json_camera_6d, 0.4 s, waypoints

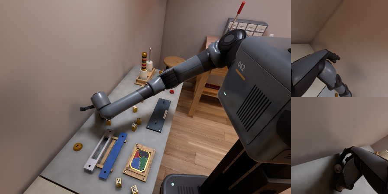R -256 97 874, -4 75 66, -25 -65 72, 23, tips 17 19 108, 26 73 109, 6 44 74, -13 40 66. L -122 156 163, -42 -47 77, 89 -40 24, 96, tips 17 13 122, 29 -106 123, 6 -107 125, -18 -107 121. Base. Camera 1519, 5 -76 -65
{"right": {"position": [-0.256, 0.097, 0.874], "rotation": [-0.968, 0.135, -0.210, -0.247, -0.647, 0.722], "gripper": 0.023, "thumb": [0.017, 0.019, 0.108], "index": [0.026, 0.073, 0.109], "middle": [0.006, 0.044, 0.074], "ring": [-0.013, 0.040, 0.066]}, "left": {"position": [-0.122, 0.156, 0.163], "rotation": [-0.195, -0.785, -0.588, 0.886, -0.397, 0.237], "gripper": 0.096, "thumb": [0.017, 0.013, 0.122], "index": [0.029, -0.106, 0.123], "middle": [0.006, -0.107, 0.125], "ring": [-0.018, -0.107, 0.121]}, "base": [0.000, 0.000, 0.000]}

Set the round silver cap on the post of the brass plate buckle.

{"right": {"position": [-0.257, 0.102, 0.879], "rotation": [-0.968, 0.134, -0.211, -0.247, -0.648, 0.721], "gripper": 0.023, "thumb": [0.017, 0.019, 0.108], "index": [0.027, 0.073, 0.110], "middle": [0.006, 0.044, 0.075], "ring": [-0.013, 0.040, 0.066]}, "left": {"position": [-0.122, 0.156, 0.163], "rotation": [-0.195, -0.785, -0.588, 0.887, -0.397, 0.237], "gripper": 0.096, "thumb": [0.017, 0.013, 0.122], "index": [0.029, -0.106, 0.124], "middle": [0.006, -0.107, 0.125], "ring": [-0.018, -0.107, 0.121]}, "base": [0.000, 0.000, 0.000]}
